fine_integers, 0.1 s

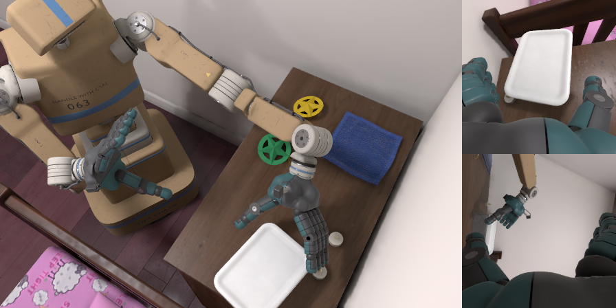R 562 71 217, 51 81 27, -37 -8 93, 156, tips 0 -124 161, 43 121 166, 14 121 166, -14 121 166, -43 121 166. L 859 259 99, 50 -63 -59, -85 -48 -21, 156, tips 0 111 170, 43 -109 174, 14 -109 174, -14 -109 174, -43 -109 174. Camera 1100 59 1126, -44 19 -88, 48 88 -5
56176,7096,21690,2249,15633,19131,15640,0,-12384,16059,4273,12079,16603,1424,12079,16603,-1425,12079,16603,-4273,12079,16603,85934,25868,9906,21478,-14130,12433,15640,0,11149,17049,4273,-10910,17352,1424,-10910,17352,-1424,-10910,17352,-4273,-10910,17352

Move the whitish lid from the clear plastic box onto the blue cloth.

56186,7091,21691,2247,15627,19138,15640,0,-12373,16073,4273,12148,16544,1424,12148,16544,-1424,12148,16544,-4273,12148,16544,86662,25352,9852,21178,-13961,12749,15640,0,11162,17050,4273,-10900,17363,1424,-10900,17363,-1424,-10900,17363,-4273,-10900,17363
